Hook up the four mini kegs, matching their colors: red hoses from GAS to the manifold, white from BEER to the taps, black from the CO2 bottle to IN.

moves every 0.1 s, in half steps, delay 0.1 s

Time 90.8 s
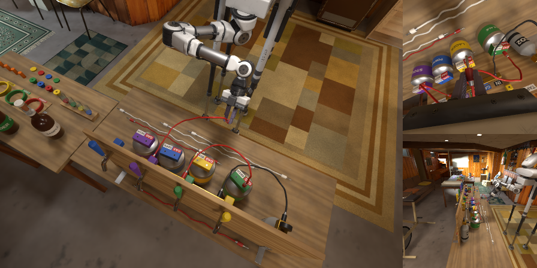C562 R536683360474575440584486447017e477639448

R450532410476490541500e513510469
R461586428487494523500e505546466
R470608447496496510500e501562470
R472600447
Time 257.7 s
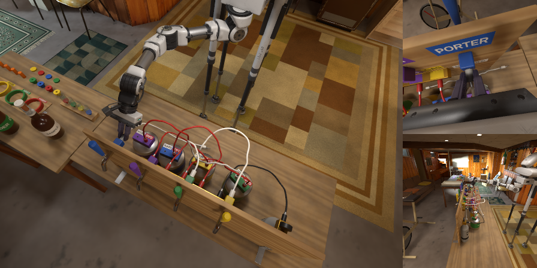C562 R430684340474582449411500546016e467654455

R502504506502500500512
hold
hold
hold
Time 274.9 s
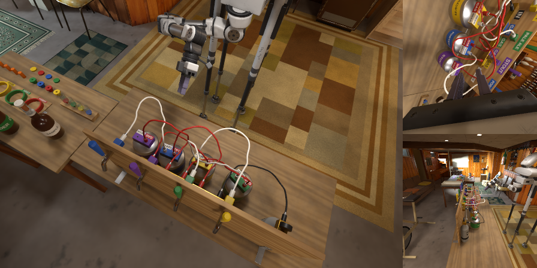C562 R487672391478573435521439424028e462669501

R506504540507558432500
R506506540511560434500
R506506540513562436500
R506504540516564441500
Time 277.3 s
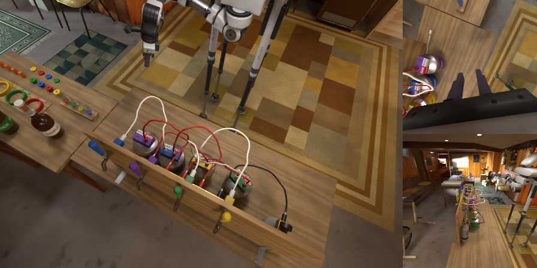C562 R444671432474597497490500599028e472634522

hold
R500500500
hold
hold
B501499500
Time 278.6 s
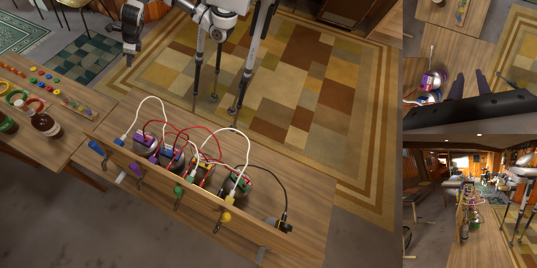C562 R420671431472596498495500600028e449634519

B529457500
B529457500
B527459500
B525462500
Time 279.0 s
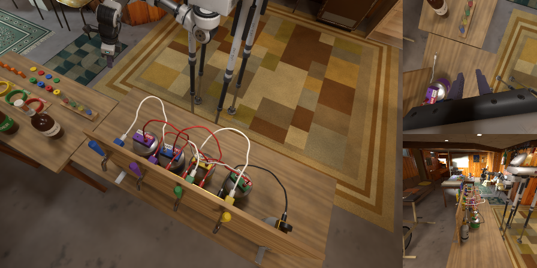C562 R399671428473596498495500600028e429634517

B522467500
B519473500
B514479500
B509486500
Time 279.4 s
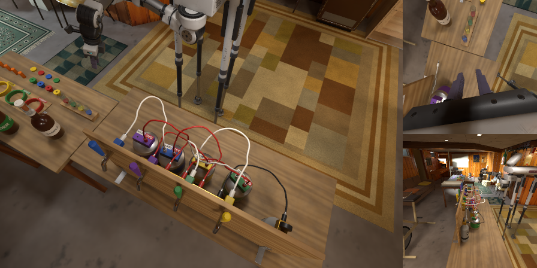C562 R385671426473596498495500600028e415634515

B504493500
hold
hold
hold
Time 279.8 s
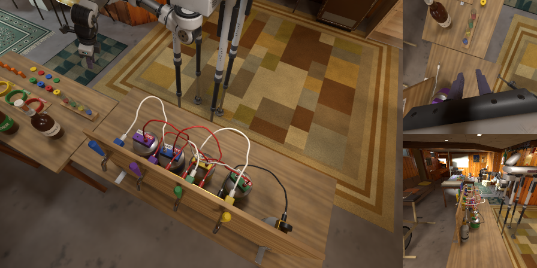C562 R383671426473596498495500600028e413634515

hold
R497516484500504498500
R493534464498510496500
R489562435498516492500
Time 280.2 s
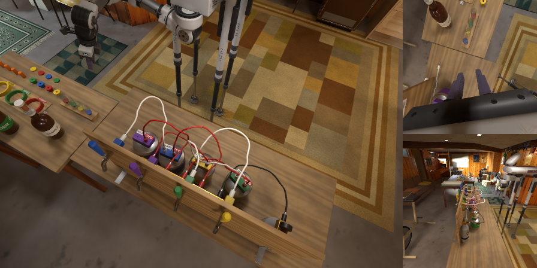C562 R383673425473596499497500600028e412634514

R485582415498522490500
R484594403496524488500
R484596399496526490500
R484594401498526490500
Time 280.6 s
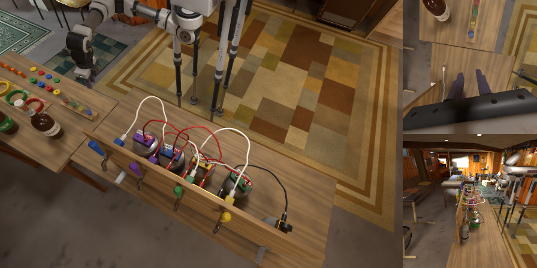C562 R379691405481598501514502599028e405642494

R486594401498526490500
R486598403498524490500
R488602405496522490500
R492606410496520492500
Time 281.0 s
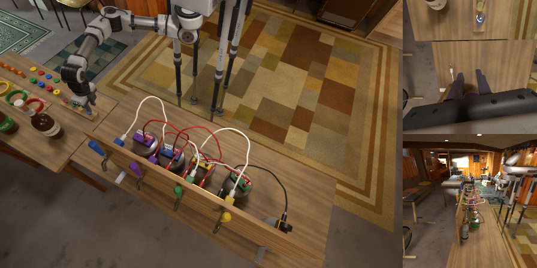C562 R377710386489599502531501595028e402653473

R495610414494516494500
R501614420492510496500
R507616426490506496500
R509618430488504498500
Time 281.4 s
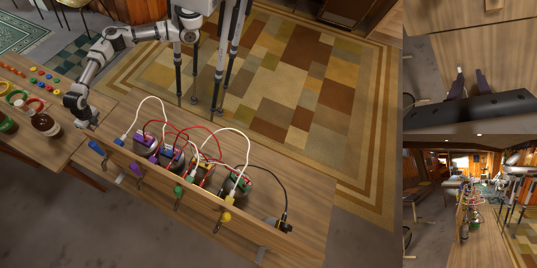C562 R376730372493600500538503592028e404662460

R511616434488502498500
R510604442490500500500
R508586452492500500500
R505558468494502500500
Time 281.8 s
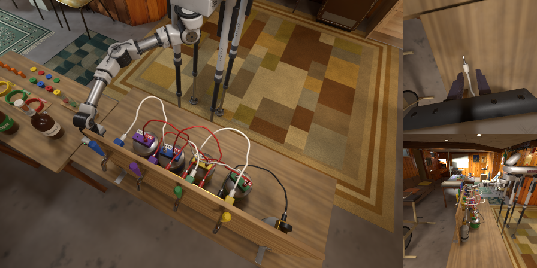C562 R378751359495600493540508591028e409675448

R503536482
R500516492496500500500
hold
hold
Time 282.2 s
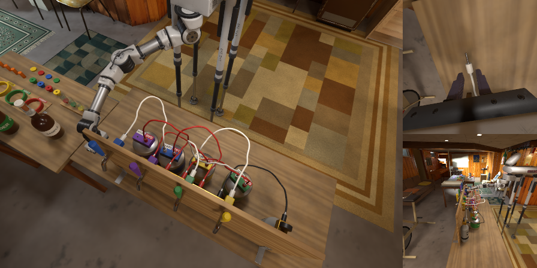C562 R379758356496599490540511591028e412680444

hold
hold
R492514502
R484530503500498500500
R486546501
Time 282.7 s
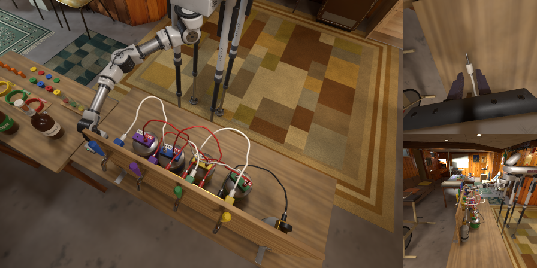C562 R378759356496599490540511591028e413682443

R492550498
R500542494
R504528494502500500500
R504514496
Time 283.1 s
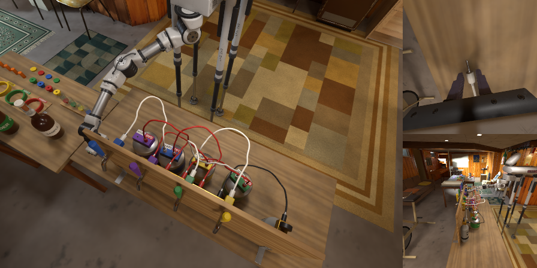C562 R376768355496599490540511591028e416686439

hold
R498500500
hold
hold
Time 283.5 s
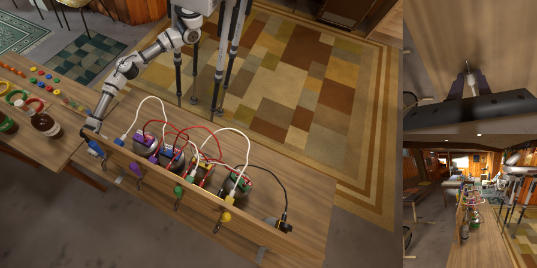C562 R377769355496600491539510591028e417686438

R500502500
R502504498
R502506498
R502508496
R502510496
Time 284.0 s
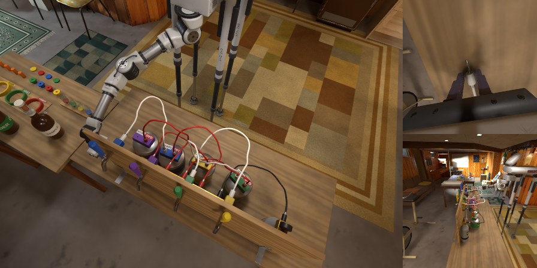C562 R377770354496600491540510591028e417687438

R500500500
hold
R500500500
hold
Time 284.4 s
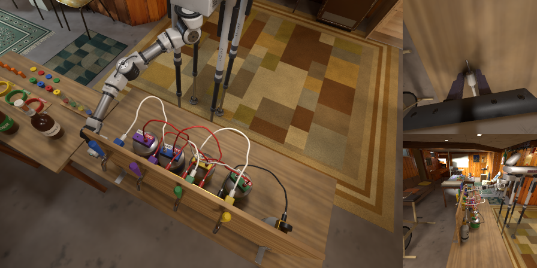C562 R377770354496600491540510591028e417687438

hold
hold
R500500500498500500472
hold
R500498500498498500500
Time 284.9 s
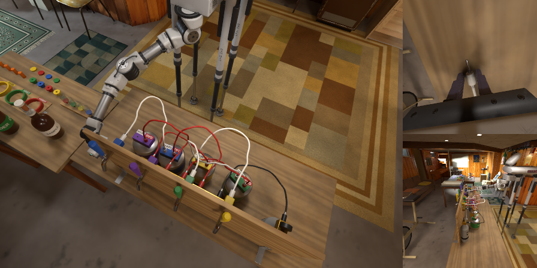C562 R377770354496599491539510591028e417687438

hold
hold
R500500500
hold
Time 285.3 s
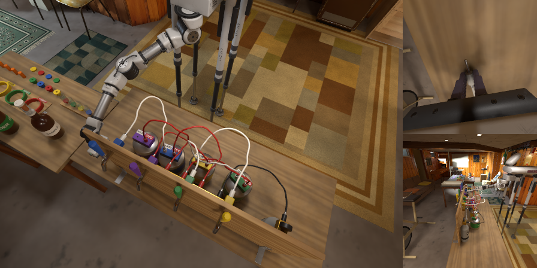C562 R377770354496599490539511592017e417687439

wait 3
R489496518
R476494537
R460494558
R455498568
R453500572
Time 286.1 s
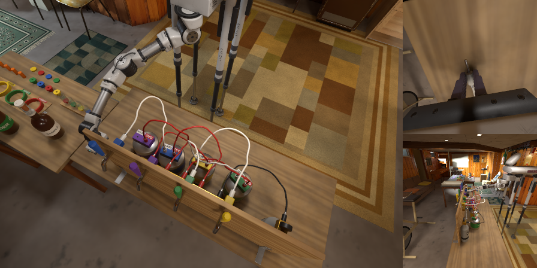C562 R372769362496599490539511592017e412686448

R457500566
R466500551
R477502535500500500518
R489502516
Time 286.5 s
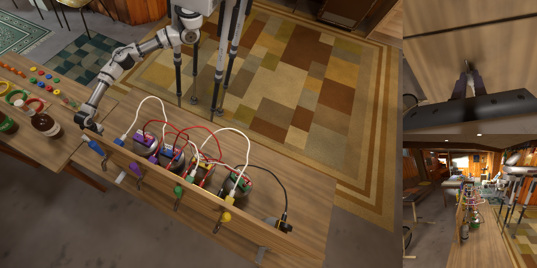C562 R364769374496599490539511591017e409686456

hold
hold
hold
hold
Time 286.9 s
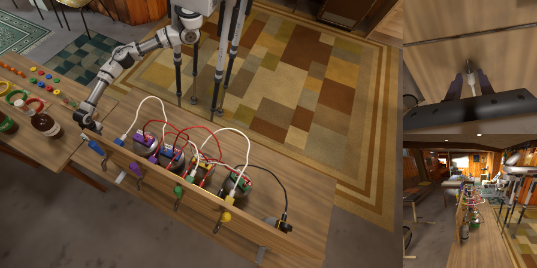C562 R363770376496599490539511592035e409686457

R500500500502500502500
R500500500513502519500
R502500498525502537500
R504500498532502549500
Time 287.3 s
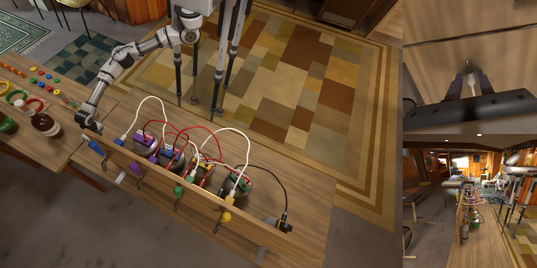C562 R363770376488599495539509592035e409685456

R504500498532502551500
R502498498532502551500
R502496498530502547500
R502500498521502533500
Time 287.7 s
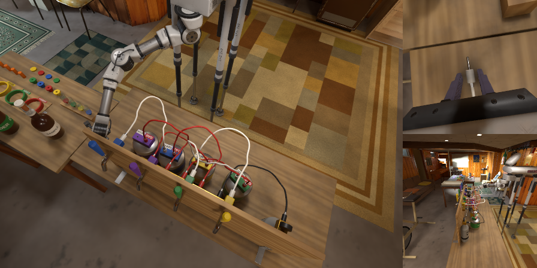C562 R364770375455588517538502592035e411681447

R502504500509502514466
hold
R500504502
hold
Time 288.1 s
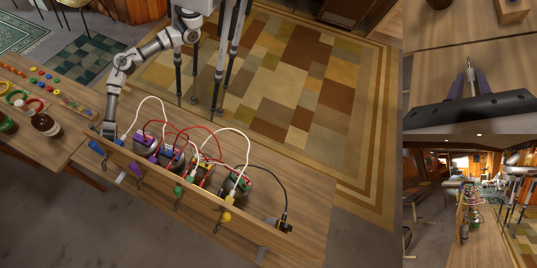C562 R364770375447582523539500592022e414681440

hold
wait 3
R500494500
R500482500500500500500
R498464500500498502500
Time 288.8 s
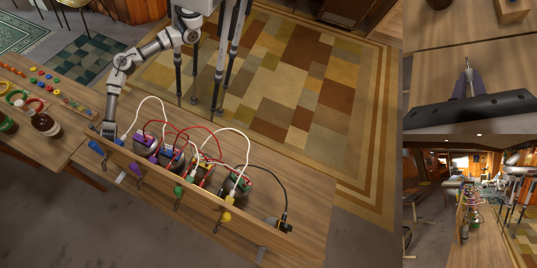C562 R364769375447582523539500592016e414681441

R496450502500496502500
R492440502498494504500
R490434502498492506500
R488428502498490508500
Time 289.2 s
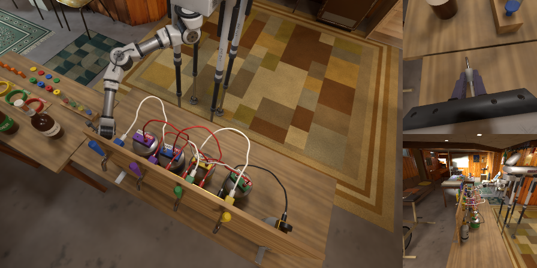C562 R363759376444580520536501593016e410673445

R488422502498488510500
R486410503498486510500
R486398501498486512500
R484380499497484514500
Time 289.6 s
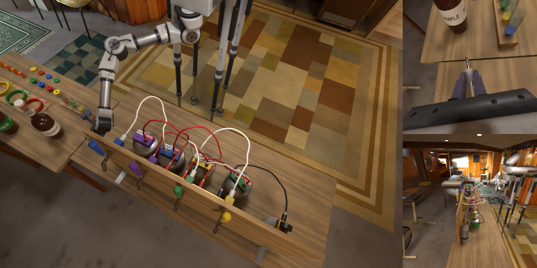C562 R361745376438577515529505596016e408665450

R484370497499482516500
R482362499499480518500
R482362499497478520500
R482360497497478522500
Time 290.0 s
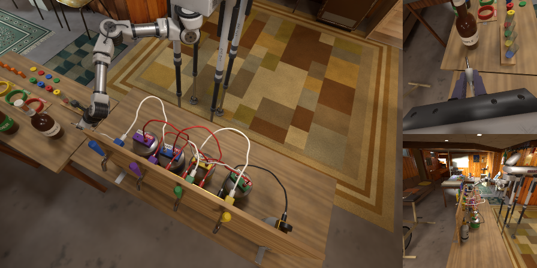C562 R357716376428569505514508599016e406645460

R482360495499478524500
R484360493501478524500
R486360493501478524500e506456542
R488358494501480526500e500480546
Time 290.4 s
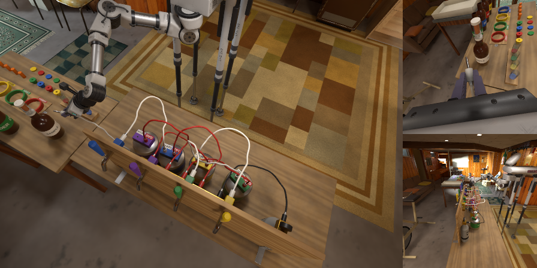C562 R354689375418556492497510599016e408631468

R490360496501482526500e496494546
R498364502501478524500e500488550
R506370510501476520500e497496562
R517382523501472516500e503488576
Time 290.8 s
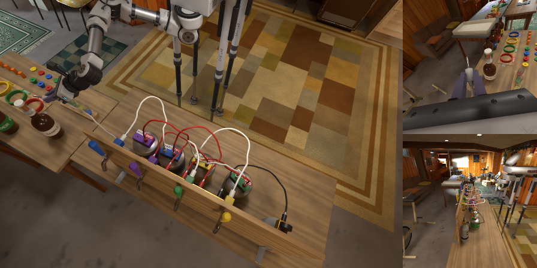C562 R353664374412544482483508598016e407630475

R525396531501468514500e505494586
R531408535502466512500e506502592
R534414539500466512500
R538418544498466512500
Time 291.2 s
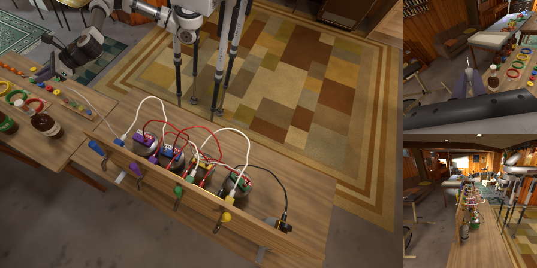C562 R358643380414535463462504592016e408629492

R544422550498464512500
R550432558500462508500
R553444564500460506500
R555462564500462502500
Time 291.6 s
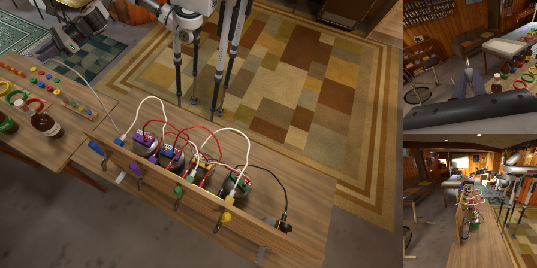C562 R369626391425528440438500578016e415630518

R556474562500464500500e544526596
R552484556498468500500e545526584
R546486550498472500500e539530570
R540490544498474500500
